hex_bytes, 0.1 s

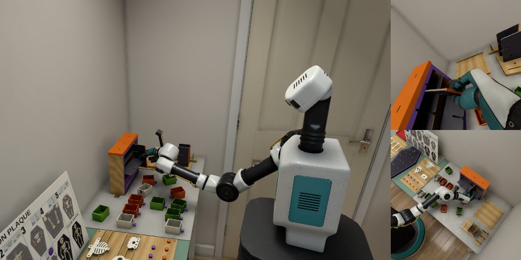R -238 690 1269, -90 41 14, 26 25 93, 0, tips 10 42 123, 23 52 125, 7 59 127, -10 43 56, -22 42 51. Base. Camera 831, 2 39 92, 100 -5 0

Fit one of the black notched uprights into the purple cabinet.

7ED7FE7D87B482285EFFF8028147FA800800800800800800800800800800800800800800800
